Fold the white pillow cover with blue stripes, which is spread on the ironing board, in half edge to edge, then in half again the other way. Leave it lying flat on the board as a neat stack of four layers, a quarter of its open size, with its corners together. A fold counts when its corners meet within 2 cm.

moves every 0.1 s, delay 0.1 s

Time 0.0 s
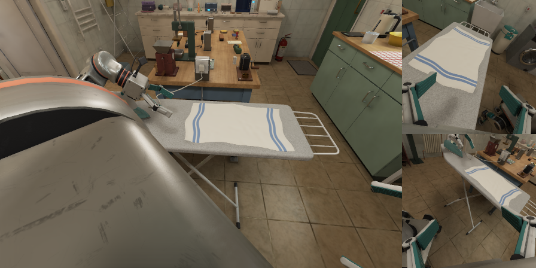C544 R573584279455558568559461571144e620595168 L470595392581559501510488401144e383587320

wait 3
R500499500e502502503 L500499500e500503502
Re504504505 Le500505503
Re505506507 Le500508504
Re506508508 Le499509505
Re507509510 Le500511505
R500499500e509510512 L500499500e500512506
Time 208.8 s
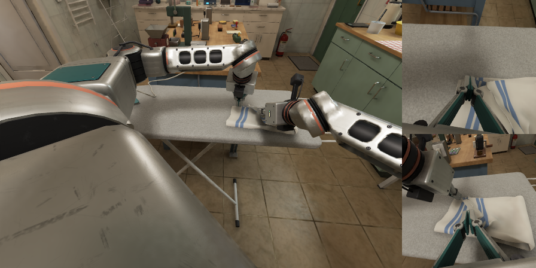C544 R554590376489556582599500514002e597547246 L539602407515588544595500469000e446548374

L496503501
L493501501
L491501501
L489501501
L490501501
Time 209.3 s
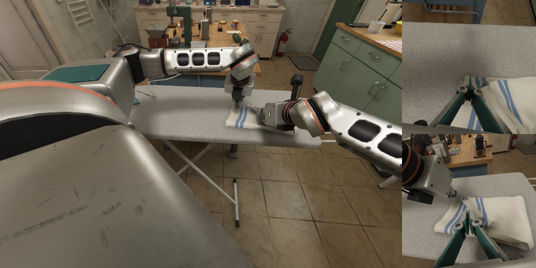C544 R553590376489556582599500514002e597547247 L538604407515588545595500469000e444549374

L492501501
L494500501
L496498501
L498494500
L501487500
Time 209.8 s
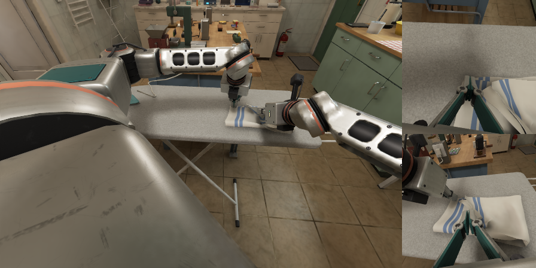C544 R553590376489556582599500514002e597547247 L535604407515588544595500469000e441549373

L505479498
L509474497
L512473496
L509481497
L506489499
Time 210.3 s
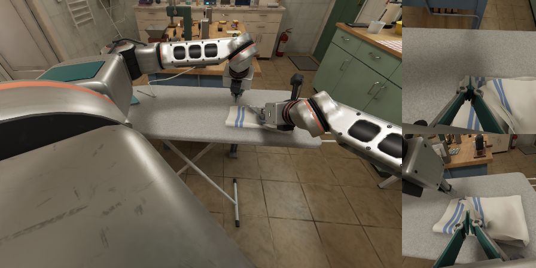C544 R554590376489556582599500513002e597547246 L537596407515588544595500469000e443546374

hold
L501499500
hold
hold
R494501500500499500500 L502499500498500497510
R487502501500498500500 L505498501496500493514
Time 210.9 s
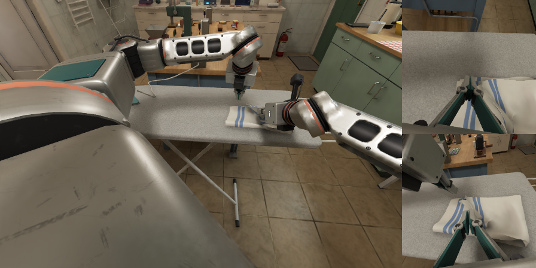C544 R553590376489556582599500514002e597547246 L538593406515588544595500469000e445545374

R479503502500496500500 L507497502493500489500
R475504503500496500500 L508497502492500486513
R475504502501496500500 L507498502491500485500
R476504501501496500500 L506499502491500485500
R481504501 L504500502492501487500
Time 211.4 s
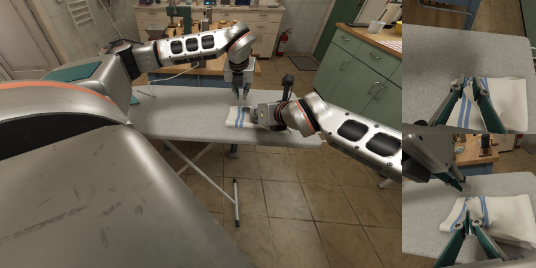C544 R546591377486556582598500518002e594548248 L540593407527589537594485469020e440547373

R486503501501497501500 L502501502493501489500
R491502501
hold
L501500500499500498500
hold
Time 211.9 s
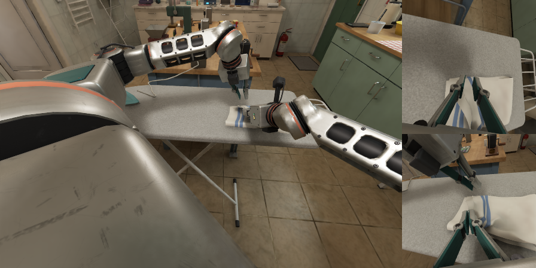C544 R541592377482554582598500521002e593549249 L542593407539587529591470470020e435550372

hold
hold
R500500500500500500512 L500500500
hold
R500499500
hold
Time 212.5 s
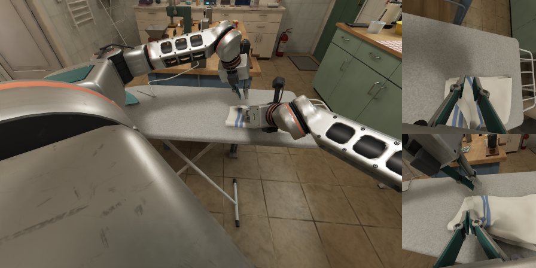C544 R541592377482554582598500521002e592550250 L542593407539587529590469471020e434550372

hold
hold
R500499499500500500510
R501496498
R501492496
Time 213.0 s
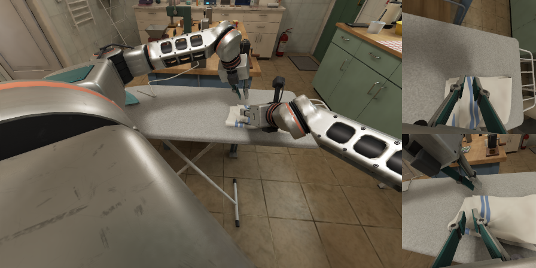C544 R541592377482554582598500521024e593549249 L542593407539587529590469471020e434550372

R501486494
R502481491e508483496
R505475488499501499500e511478493
R512471483498502499500e516472490
R519469477496503499500
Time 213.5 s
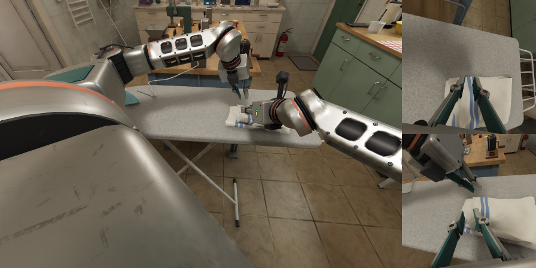C544 R542586374483555582598500520024e597543247 L542593408539587529590469471020e434550372

R528471474494503499500
R536474474493502499500
R539480477493501499500
R537486481494500499500
R531491486495500499500
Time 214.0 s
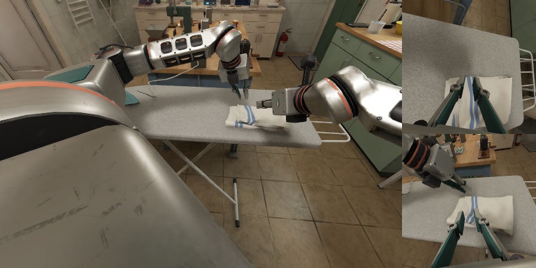C544 R552576365486560579598500517024e604534241 L542593407539587529590469471020e434550372

R524494489
R516496493497500500500
hold
R504499499499500500500
hold
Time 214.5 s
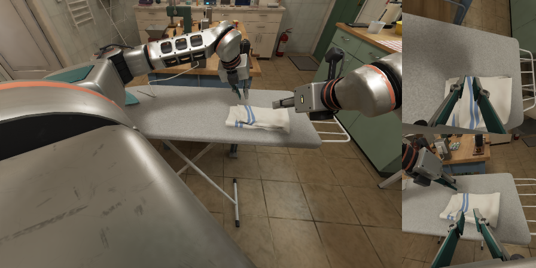C544 R561573361487564576599500517024e609531236 L542593407539587529590469471020e434550372

hold
hold
R500500500500500500488 L497500500496501498480
L494501500492501496500
L489502500487501494500
L487503499483501493500
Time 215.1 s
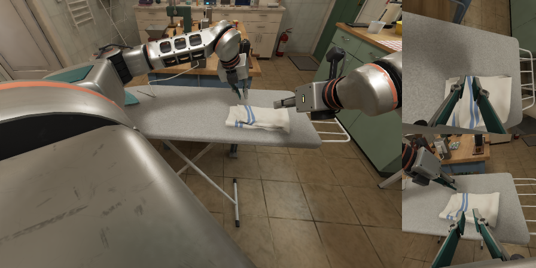C544 R562573361487564576598500517012e609530236 L541593407542588525589466472000e432550372

L486505497480502492500
R499501500500500500488 L487509495479503491500
R496503503501500500500 L488511494480503491500
R492505507502499500500 L490512492482503492500
R488508513503498501500 L493511493485503494500
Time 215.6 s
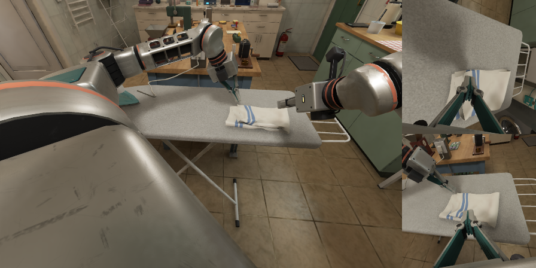C544 R562573361487564576598500517000e609531236 L536596406550586503585451479000e427552370

R484510517504498501500 L494510494488503495500
R480514521505498501500 L497511496
R475516524506497501500 L498513498
R474520526506497501500 L500514499
R475523526506497501500 L500513500
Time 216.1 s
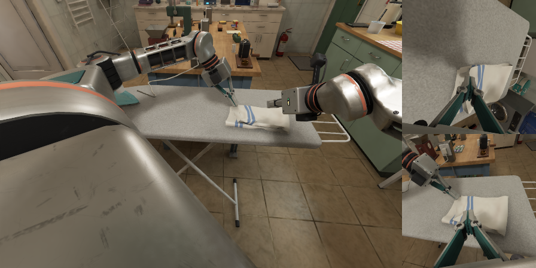C544 R555577368484560579598500520000e604536241 L534600404556582488581443485000e425554369

R478526525505497501500 L500510501
R481528524505498501500 L500505503
R485527520504498501500 L500502505
R488525517503499501500 L501501507
R491519513503499501500 L501500507
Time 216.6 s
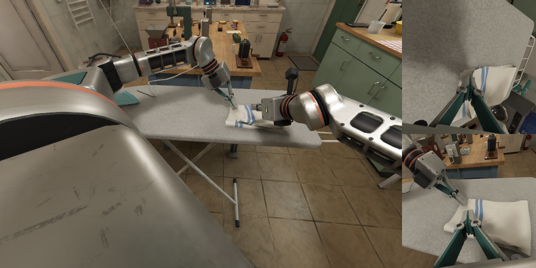C544 R546588378480554582597500524000e594549249 L534603405556582488581443485000e425555369

R493514509 L501500506
R496508505
hold
hold
hold
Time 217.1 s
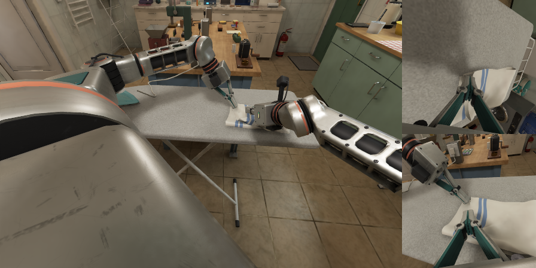C544 R544593381479552583597500525000e591552250 L534604406556582488581443485000e426555369

R498509502
R497518504 L500501500
R497524505
R498524505
R499521503
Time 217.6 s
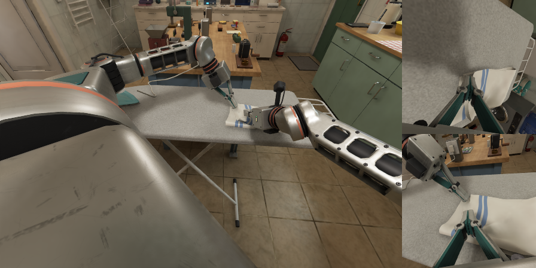C544 R543599382478552583597500525000e589556251 L534604406556582488581443485000e426555369

R499517501
R498511500
R495507499
R491503499e497498502
R487501498e496497502
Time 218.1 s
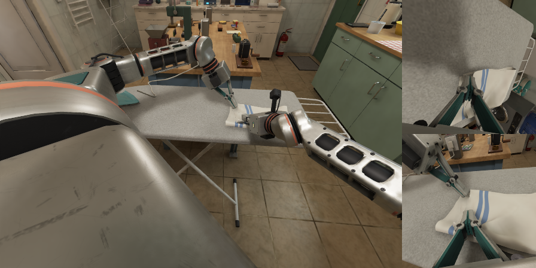C544 R542603383479552583597500525000e588559251 L534604407556582488581443485000e426555370

R485500498
R485499497
R488500498
hold
hold
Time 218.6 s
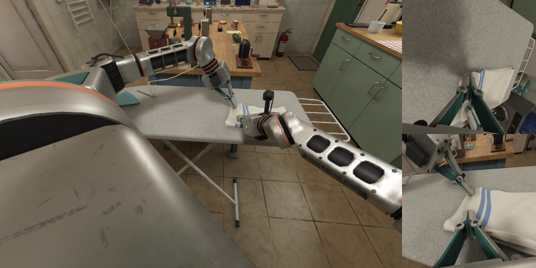C544 R537604382479552583597500525000e586559252 L534604407556582488581443485000e427556370

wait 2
L500497500
L499493500
L498489500
L497486500
L495484500
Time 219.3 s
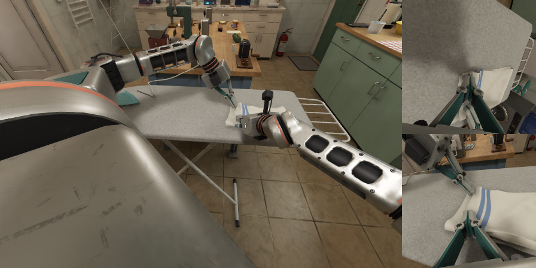C544 R537604382479552583597500525000e586559252 L534602407556582488581443485000e426555370

L494485500
L495489500
hold
L499497500
hold
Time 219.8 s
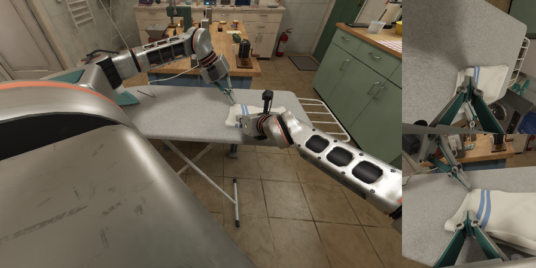C544 R537604382479552583597500525000e586559252 L532597407556582488581443485000e425553369

hold
L500500500
hold
Re501491502
Re501485503
R499500500
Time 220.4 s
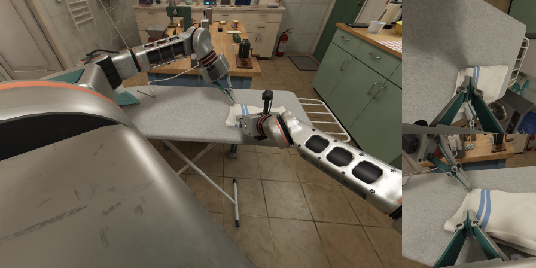C544 R537604382479552583597500525000e586558252 L532597407556582488581443485000e425553369

R497501499
R494500500
R490500500
R488500501
R488500501
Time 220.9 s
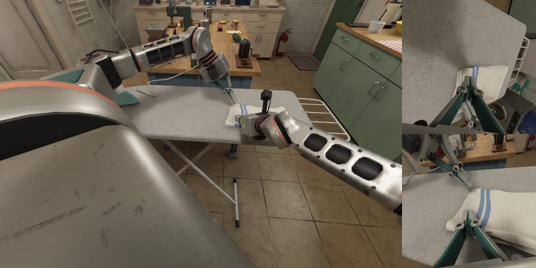C544 R535603382479552583597500525000e585555253 L532597406556582488581443485000e425553369

R490500500
R494500500
hold
hold
hold
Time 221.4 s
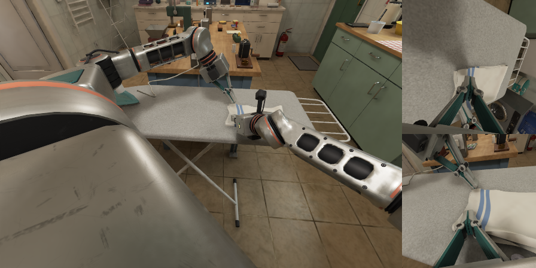C544 R532603382479552583597500525000e583555254 L532597406556582488581443485000e425553369

L503500503502499504500
L506500507504498509500
L510499511506498514500
L512499514508497517500
L514499514509497520500
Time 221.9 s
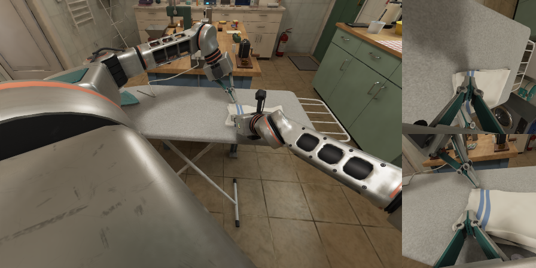C544 R531603382479552583597500525000e583555254 L534597409546589493587454484000e432552372

L515500515510496522500
L515502513511496523500
L515504511511496523500
L513505508510497521500
L512505506509497518500
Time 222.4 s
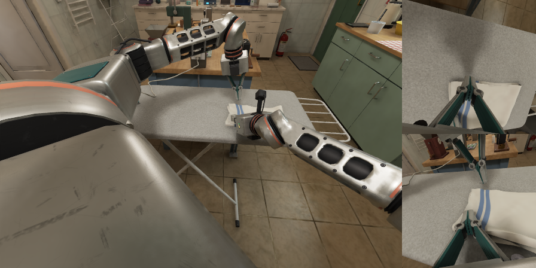C544 R532603382479552583597500525000e583555254 L539598414521598506597480484000e448547374

L510505504508498515500
L508504503506498512500
hold
L502501501502499504500
hold
